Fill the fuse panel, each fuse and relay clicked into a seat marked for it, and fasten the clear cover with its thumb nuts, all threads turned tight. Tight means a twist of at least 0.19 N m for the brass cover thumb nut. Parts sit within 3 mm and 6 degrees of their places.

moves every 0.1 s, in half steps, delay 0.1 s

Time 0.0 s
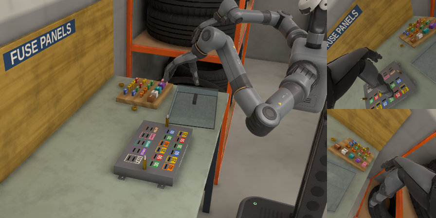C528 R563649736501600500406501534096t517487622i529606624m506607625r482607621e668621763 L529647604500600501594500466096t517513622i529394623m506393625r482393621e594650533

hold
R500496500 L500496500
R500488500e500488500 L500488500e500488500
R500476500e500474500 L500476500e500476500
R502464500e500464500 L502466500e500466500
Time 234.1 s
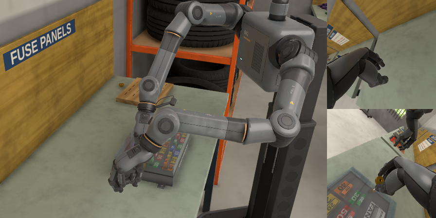C528 R497685529500600500486500401022t516526624i525566624m506563624r486542557e531584617 L485674472500600500593500538031t517476624i526430625m506430624r487460567e596636495

R486500525500506500500 L476500526500506500500 B500500507
R489498520500504500500 L479498522
R491498518500504500500 L483498519500504500500
R492498514 L487500516
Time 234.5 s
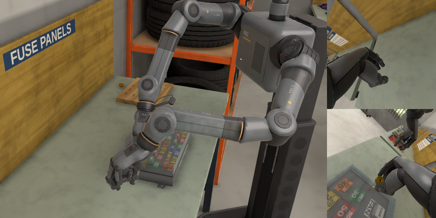C528 R496685531500600500485500401022t516526624i525566624m506563624r486542557e528583620 L482674475500600500593500536031t517476624i526430625m506430624r487460567e594636496

R495500509 L491500510
R500500502
R500498500 L500498500
hold
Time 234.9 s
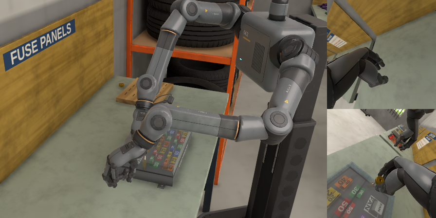C528 R495685533500600500483500401022t516526624i525566624m506563624r486542557e527583621 L480674477500600500594500535031t517476624i526430625m506430624r487460567e592636497

hold
R505506503
R507514505
R504514501
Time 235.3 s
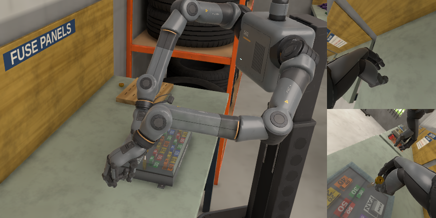C528 R495685533499600500483500401022t516526624i525566624m506563624r486542557e527583622 L480674477500600500594500535031t517476624i526430625m506430624r487460567e592636497

R500510498
R500508498
R500508498
R500510500
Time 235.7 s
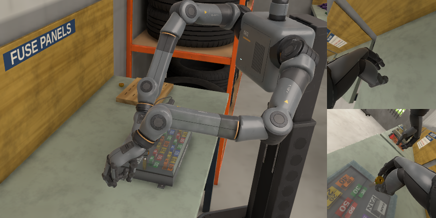C528 R495688533500600500483500401022t516526624i525566624m506563624r486542557e526585622 L480674477500600500594500535031t517476624i526430625m506430624r487460567e592636497

R500512502
R500512502
R500512500
hold
